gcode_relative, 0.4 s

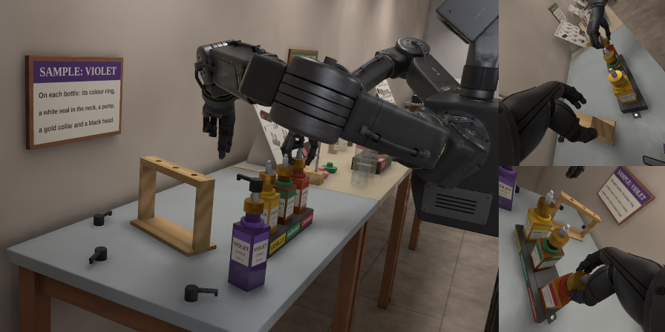R 427 -92 970, 1 -1 -100, 83 56 0, 29, tips 13 19 104, 20 60 105, 5 61 105, -8 33 51, -17 33 46. L 484 205 1032, 0 0 -100, -43 90 0, 46, tips 13 -10 105, 20 -69 106, 5 -69 106, -8 -34 56, -18 -33 50. Base. Camera 14 1080 1249, 41 -88 -24, -89 -44 9

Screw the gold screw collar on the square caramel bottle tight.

T1 G91 G1 X-0.4 Y0.0 Z-0.8 A-0.1 B0.2 C-21.6 S13.7
T1 M100 (thumb) 1.9 5.6 -3.8
T1 M100 (index) -0.7 -3.4 -2.0
T1 M100 (middle) 0.4 -3.3 -1.8
T1 M100 (ring) 0.1 0.9 -1.8
T1 M100 (little) -0.1 1.1 -1.9
T2 G91 G1 X0.0 Y0.0 Z0.0 A0.0 B0.0 C0.0 S46.2
